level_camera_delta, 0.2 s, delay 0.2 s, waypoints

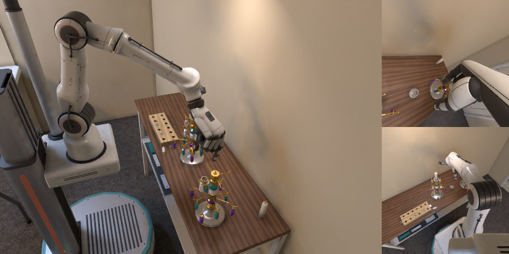R 79 708 772, -19 97 -12, 83 10 -55, 38, tips 26 26 181, 28 113 183, 8 58 96, -13 53 85, -30 54 78. Base. Camera 945, 2 60 80, 100 -3 0

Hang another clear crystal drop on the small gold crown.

R501500500501500500560t496458494i494535494m501504510r500502506l501501506 B500500500
